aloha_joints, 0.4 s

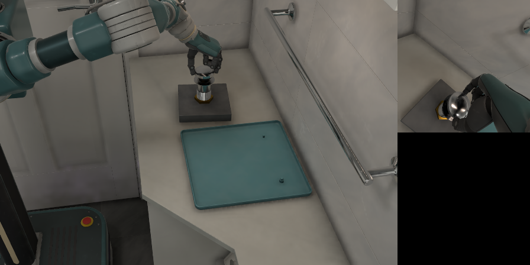R joints 115 13 -119 98 74 -60 90, 570 69 138, -3 0 -100, 100 3 -3, 35, tips 14 12 124, 15 80 126, 6 45 65, -10 42 58, -22 41 52. Torso joints 628. Base. Camera 378 -1001 879, 12 73 -67, 99 -15 1
[2.007, 0.227, -2.082, 1.705, 1.290, -1.043, 1.578, 0.37, 0.014, 0.012, 0.124, 0.015, 0.080, 0.126, 0.006, 0.045, 0.065, -0.010, 0.042, 0.058, -0.022, 0.041, 0.052, 0.628, 0.000, 0.000, 0.000]

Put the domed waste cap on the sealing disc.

[1.905, -0.010, -1.997, 1.399, 1.472, -1.604, 2.186, 0.22, 0.017, 0.020, 0.124, 0.015, 0.075, 0.125, 0.006, 0.045, 0.065, -0.010, 0.042, 0.058, -0.021, 0.041, 0.052, 0.628, 0.000, 0.000, 0.001]
